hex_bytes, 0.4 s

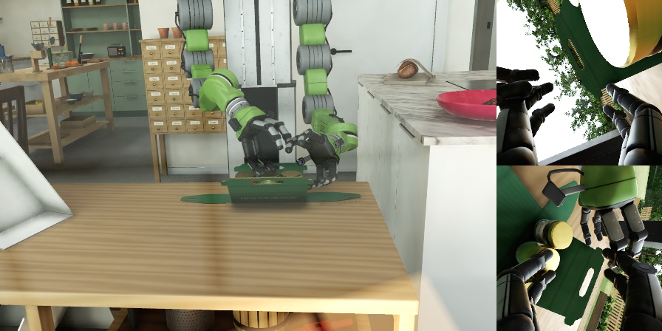R 52 306 1104, 52 63 -58, 42 -78 -46, 73, tips 19 -47 146, 18 42 147, -18 48 147, -18 -48 147. L 119 306 1034, -49 2 -87, 46 86 -24, 79, tips 19 48 146, 18 -47 147, -18 -48 147, -18 48 147. Base. Camera 419, -1 28 96, 100 4 0

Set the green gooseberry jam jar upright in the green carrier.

7FE7FE7FC8008008004438008008008008048028008008008008008006E292383C6598E46DE6427ED83480D800800800800800800800800800800800800
